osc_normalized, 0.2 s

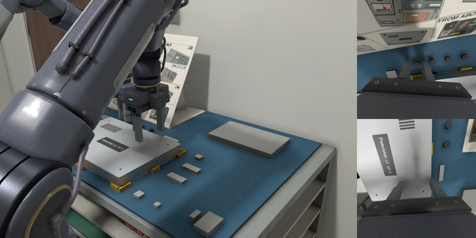R 502 39 70, 1 0 -100, 100 0 1, 70. L 591 254 28, 0 0 -100, -26 -97 0, 30. Base. Camera -31 -531 431, 69 61 -39, 66 -75 -2

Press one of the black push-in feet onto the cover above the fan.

[0.000, 0.000, 0.000, 0.000, 0.000, 0.000, -0.26, 0.002, -0.001, 0.000, -0.008, -0.010, 0.000, 1.00, 0.000, 0.000, 0.000]
